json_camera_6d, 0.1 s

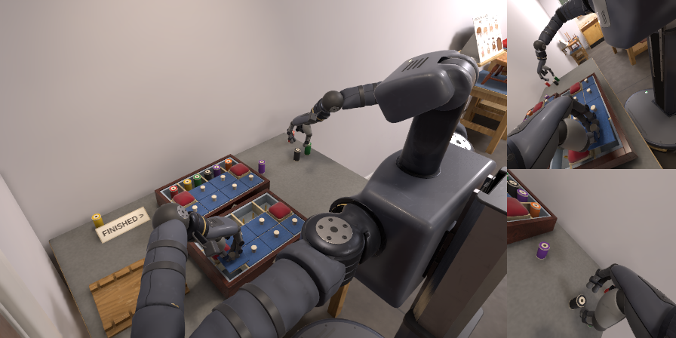R 177 -106 1276, 0 80 61, -79 -37 48, 37, tips 15 21 124, 23 74 125, 6 73 125, -10 40 66, -22 39 60. L -56 214 820, 13 80 59, -71 49 -50, 3, tips 15 -37 124, 24 -58 126, 6 -53 125, -10 -42 56, -22 -42 51. Base. Camera 776, 0 -80 -60
{"right": {"position": [0.177, -0.106, 1.276], "rotation": [-0.607, 0.480, -0.634, -0.795, -0.369, 0.481], "gripper": 0.037, "thumb": [0.015, 0.021, 0.124], "index": [0.023, 0.074, 0.125], "middle": [0.006, 0.073, 0.125], "ring": [-0.010, 0.040, 0.066], "little": [-0.022, 0.039, 0.060]}, "left": {"position": [-0.056, 0.214, 0.820], "rotation": [0.690, 0.352, -0.633, -0.711, 0.492, -0.502], "gripper": 0.003, "thumb": [0.015, -0.037, 0.124], "index": [0.024, -0.058, 0.126], "middle": [0.006, -0.053, 0.125], "ring": [-0.010, -0.042, 0.056], "little": [-0.022, -0.042, 0.051]}, "base": [0.000, 0.000, 0.000]}

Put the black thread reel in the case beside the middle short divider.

{"right": {"position": [0.176, -0.100, 1.282], "rotation": [-0.614, 0.477, -0.629, -0.790, -0.374, 0.487], "gripper": 0.038, "thumb": [0.015, 0.021, 0.124], "index": [0.023, 0.074, 0.125], "middle": [0.006, 0.073, 0.125], "ring": [-0.010, 0.040, 0.066], "little": [-0.021, 0.039, 0.060]}, "left": {"position": [-0.057, 0.220, 0.825], "rotation": [0.721, 0.301, -0.624, -0.675, 0.510, -0.533], "gripper": 0.000, "thumb": [0.017, -0.048, 0.121], "index": [0.022, -0.049, 0.123], "middle": [0.006, -0.051, 0.125], "ring": [-0.010, -0.042, 0.056], "little": [-0.021, -0.042, 0.051]}, "base": [0.000, 0.000, 0.000]}
